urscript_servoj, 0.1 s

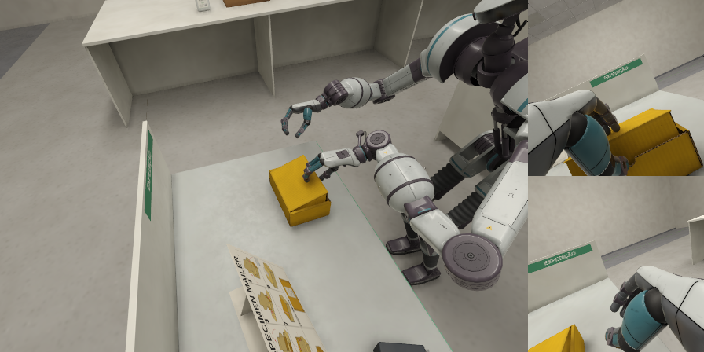R joints 33 45 -10 129 22 -56 87, 696 -240 153, 50 61 -62, 83 -54 14, 29, tips 21 33 153, 30 82 154, 5 83 154. L joints 87 38 -84 130 -5 -91 95, 663 6 114, 50 -11 -86, -86 -13 -49, 50, tips 22 -25 153, 30 -92 155, 6 -98 155. Torso joints 429. Base. Camera 913 740 904, -5 -70 -71, -98 15 -8
servoj([0.5743, 0.7866, -0.1662, 2.2601, 0.3880, -0.9708, 1.5232]) # right
rq_move(193) # right
set_thumb([0.021, 0.033, 0.153]) # right
set_index([0.030, 0.082, 0.154]) # right
set_middle([0.005, 0.083, 0.154]) # right
servoj([1.5117, 0.6623, -1.4740, 2.2698, -0.0822, -1.5902, 1.6590]) # left
rq_move(148) # left
set_thumb([0.022, -0.025, 0.153]) # left
set_index([0.030, -0.092, 0.155]) # left
set_middle([0.006, -0.098, 0.155]) # left
set_torso([0.429])
set_base([0.000, 0.000, 0.0000])

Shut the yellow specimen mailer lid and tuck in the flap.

servoj([0.5742, 0.7869, -0.1661, 2.2596, 0.3889, -0.9699, 1.5229]) # right
set_thumb([0.021, 0.034, 0.153]) # right
set_middle([0.005, 0.082, 0.154]) # right
servoj([1.5214, 0.6558, -1.4382, 2.2662, 0.0778, -1.6041, 1.6466]) # left
rq_move(146) # left
set_thumb([0.022, -0.024, 0.153]) # left
set_middle([0.007, -0.097, 0.155]) # left
set_base([0.000, 0.000, -0.0004])
